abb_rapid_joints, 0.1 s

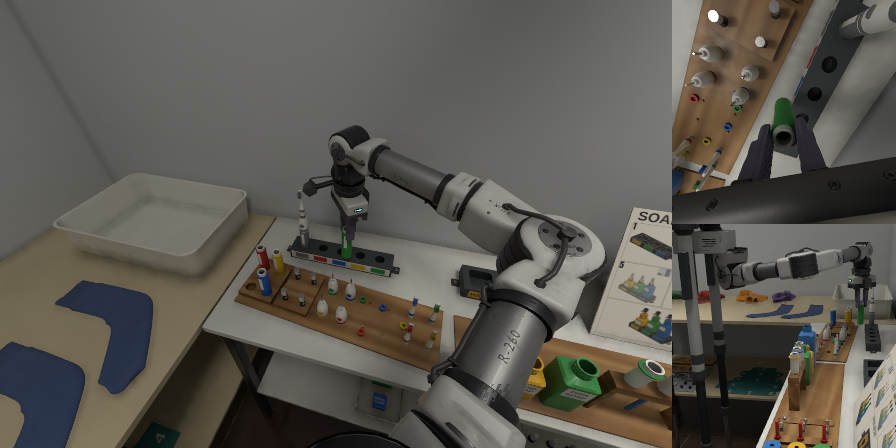R joints 39 99 -86 96 -81 93 -63, 762 86 965, 0 -1 -100, 86 51 0, 25. Torso joints 626. Base. Camera 253 16 1427, 75 15 -65, 19 -98 0
MoveAbsJ [39.0,98.9,-86.1,95.8,-81.2,93.1,-63.2], vmax, fine, tool0;
g_MoveTo 24.5;
Set_torso [625.9];
Set_base [0.0,0.0,0.0];

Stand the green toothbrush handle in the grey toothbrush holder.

MoveAbsJ [42.6,97.6,-87.1,92.5,-82.6,92.6,-70.8], vmax, fine, tool0;
g_MoveTo 0.0;
Set_base [-0.2,0.0,0.0];
